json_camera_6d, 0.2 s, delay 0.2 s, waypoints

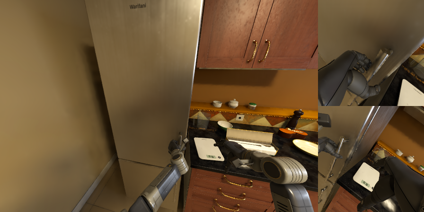R 308 248 524, -13 71 69, 0 -69 72, 96, tips 15 -12 123, 21 106 124, 4 106 125, -13 107 122, -28 104 102. L 145 266 721, 61 22 76, 71 28 -65, 47, tips 15 -16 124, 21 -78 125, 4 -78 125, -13 -79 121, -28 -81 109. Base. Head -13 23. Camera 810, 0 -92 -40
{"right": {"position": [0.308, 0.248, 0.524], "rotation": [-0.992, -0.092, -0.091, -0.001, -0.695, 0.719], "gripper": 0.096, "thumb": [0.015, -0.012, 0.123], "index": [0.021, 0.106, 0.124], "middle": [0.004, 0.106, 0.125], "ring": [-0.013, 0.107, 0.122], "little": [-0.028, 0.104, 0.102]}, "left": {"position": [0.145, 0.266, 0.721], "rotation": [0.354, -0.935, -0.018, 0.707, 0.281, -0.649], "gripper": 0.047, "thumb": [0.015, -0.016, 0.124], "index": [0.021, -0.078, 0.125], "middle": [0.004, -0.078, 0.125], "ring": [-0.013, -0.079, 0.121], "little": [-0.028, -0.081, 0.109]}, "base": [0.000, 0.000, 0.000], "head": [-0.232, 0.407]}

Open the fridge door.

{"right": {"position": [0.307, 0.248, 0.524], "rotation": [-0.992, -0.088, -0.095, -0.009, -0.687, 0.727], "gripper": 0.096, "thumb": [0.015, -0.012, 0.123], "index": [0.021, 0.106, 0.124], "middle": [0.004, 0.106, 0.125], "ring": [-0.013, 0.107, 0.122], "little": [-0.028, 0.104, 0.102]}, "left": {"position": [0.152, 0.264, 0.727], "rotation": [0.355, -0.935, -0.020, 0.707, 0.282, -0.648], "gripper": 0.048, "thumb": [0.015, -0.015, 0.124], "index": [0.021, -0.079, 0.125], "middle": [0.004, -0.078, 0.125], "ring": [-0.013, -0.079, 0.121], "little": [-0.027, -0.081, 0.109]}, "base": [0.000, -0.001, 0.000], "head": [-0.233, 0.407]}
